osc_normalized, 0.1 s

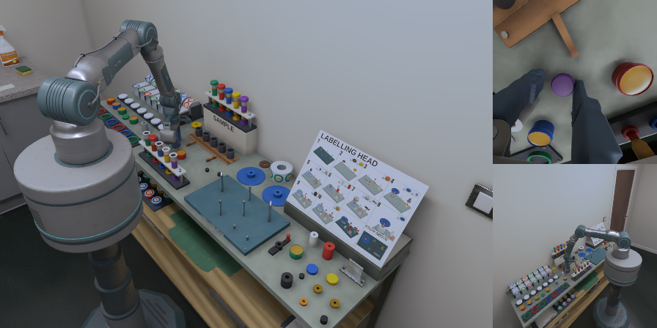R 542 278 875, 0 0 -100, -74 -67 0, 50. Base. Camera -286 -1028 1902, 57 56 -60, 71 -70 2

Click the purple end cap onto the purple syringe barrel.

[0.004, 0.002, -0.001, 0.000, 0.000, 0.000, -0.12, 0.000, 0.000, 0.000]
